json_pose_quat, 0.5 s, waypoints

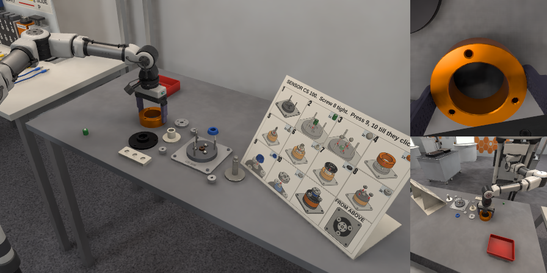R 744 -135 25, 0 0 -100, -1 100 0, 99. Base. Camera -76 -909 693, 69 46 -57, 55 -83 0
{"arm": {"position": [0.744, -0.135, 0.025], "rotation": [0.002, 0.003, -1.000, 0.000], "gripper": 0.099}, "base": [0.000, 0.000, 0.000]}

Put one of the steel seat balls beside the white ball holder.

{"arm": {"position": [0.744, -0.135, 0.036], "gripper": 0.110}}
